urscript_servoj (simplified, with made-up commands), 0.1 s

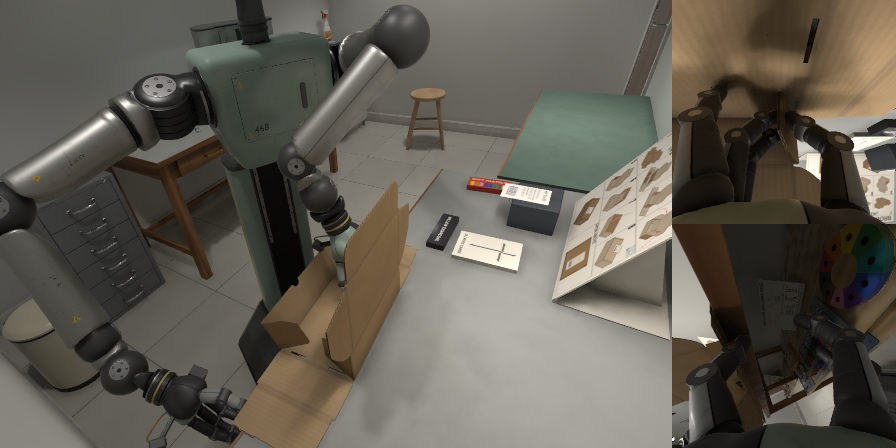R joints 63 72 -123 91 27 22 -112, 531 -334 721, 63 66 -41, -28 -30 -91, 100, tips 0 -49 145, 23 20 147, 0 69 147, -23 48 147. L joints 111 -11 -124 109 -72 -4 146, 453 19 815, 36 28 -89, -51 86 7, 0, tips 0 9 141, 23 -71 148, 0 -6 145, -23 2 144. Torso joints 657. Base. Camera 938 -311 1388, -72 38 -58, 51 85 -9
right: servoj([1.1000, 1.2570, -2.1387, 1.5855, 0.4799, 0.3892, -1.9479])
right: rq_move(53)
right: set_thumb([0.000, -0.049, 0.145])
right: set_index([0.023, 0.020, 0.147])
right: set_middle([0.000, 0.069, 0.147])
right: set_ring([-0.023, 0.048, 0.147])
left: servoj([1.9357, -0.1976, -2.1683, 1.9094, -1.2581, -0.0681, 2.5481])
left: rq_move(255)
left: set_thumb([0.000, 0.009, 0.141])
left: set_index([0.023, -0.071, 0.148])
left: set_middle([0.000, -0.006, 0.145])
left: set_ring([-0.023, 0.002, 0.144])
set_torso([0.657])
set_base([0.000, 0.000, 0.0000])

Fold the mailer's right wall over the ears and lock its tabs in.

right: servoj([1.1699, 1.3158, -2.1348, 1.6653, 0.3774, 0.3699, -1.9618])
right: rq_move(52)
right: set_middle([0.000, 0.068, 0.147])
left: servoj([1.9167, -0.2116, -2.1879, 1.8766, -1.2561, -0.0524, 2.5218])
left: set_thumb([0.000, -0.005, 0.134])
left: set_index([0.023, -0.073, 0.147])
left: set_middle([0.000, 0.008, 0.139])
left: set_ring([-0.023, 0.009, 0.140])
set_torso([0.656])
set_base([0.000, 0.000, 0.0003])
